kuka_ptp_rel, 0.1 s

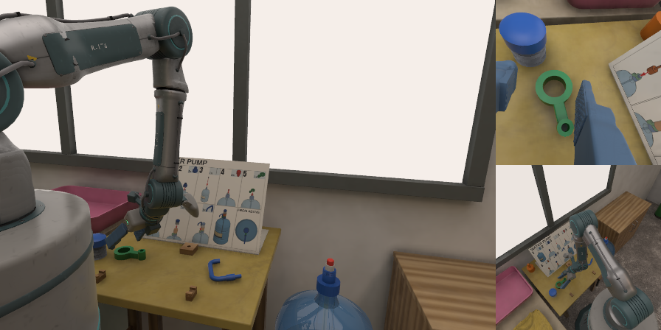R joints 4 64 124 114 48 -11, 465 138 62, 25 66 -71, 94 -34 1, 69. Torso joints 328. Base. Camera -159 -501 465, 90 39 -21, 41 -91 3

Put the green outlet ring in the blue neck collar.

PTP_REL {A1 -0.01, A2 0.17, A3 -0.10, A4 0.06, A5 0.03, A6 -0.08}
